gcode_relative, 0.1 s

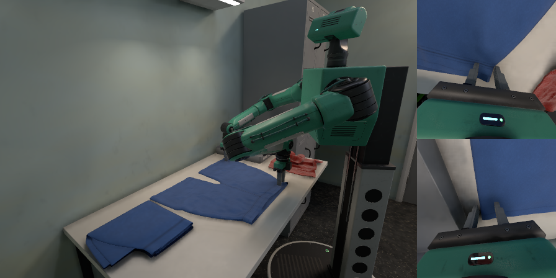R 544 -355 14, 0 0 -100, 46 89 0, 37. L 236 -58 15, 1 0 -100, -46 -89 0, 36. Base. Camera 386 1029 572, 19 -94 -29, -98 -19 -4

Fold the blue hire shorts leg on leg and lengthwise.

T1 G91 G1 X1.0 Y1.2 Z-0.4 A0.1 B-0.1 C0.0 S31.8
T2 G91 G1 X0.7 Y1.1 Z-0.3 A-0.4 B-0.2 C0.0 S29.9
